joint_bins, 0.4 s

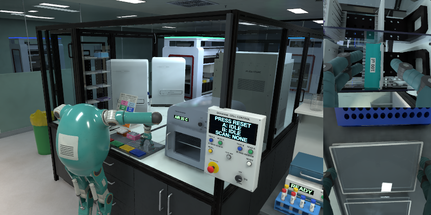R joints 54 87 -70 117 80 -65 -27, 346 -372 25, -1 0 -100, 31 95 0, 126, tips 0 -72 145, 12 72 146, -12 72 146. L joints 23 -2 -24 112 -71 -82 54, 505 227 203, 74 67 -10, -5 -9 -99, 44, tips 0 31 145, 12 -30 147, -12 -30 147. Torso joints 486. Base. Camera -1442 -1201 938, 90 35 -26, 37 -93 1

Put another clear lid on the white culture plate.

132 134 132 133 136 122 127 221 128 147 132 128 113 132 128 117 132 105 146 112 151 168 157 120 67 128 127 128 128 129 128 128 129 128 129 128 128 128
